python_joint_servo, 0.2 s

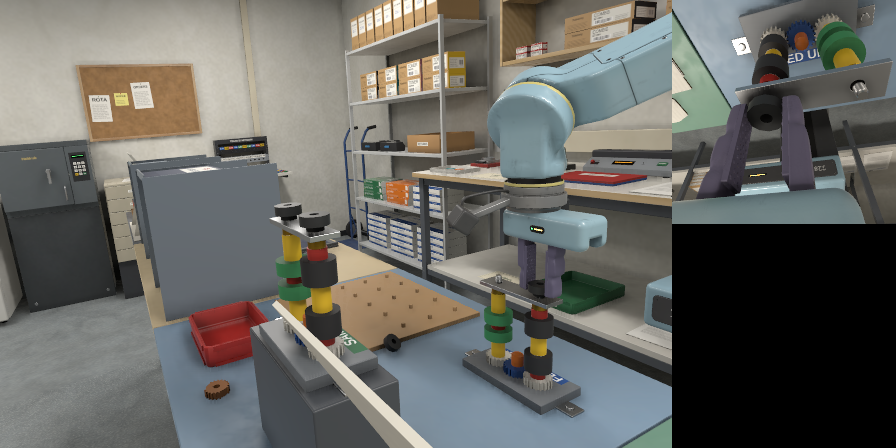R joints -40 52 -72 104 33 79 107, 555 -33 145, 0 0 -100, -1 -100 0, 24. Torso joints 534. Camera 981 324 344, -42 -88 -22, -89 45 -8
arm.servo_j([-0.699, 0.916, -1.254, 1.818, 0.568, 1.384, 1.873])
arm.gripper.move(0.024)
torso.move(0.534)

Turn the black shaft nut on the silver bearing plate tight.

arm.servo_j([-0.708, 0.933, -1.276, 1.830, 0.584, 1.399, 1.938])
arm.gripper.move(0.018)
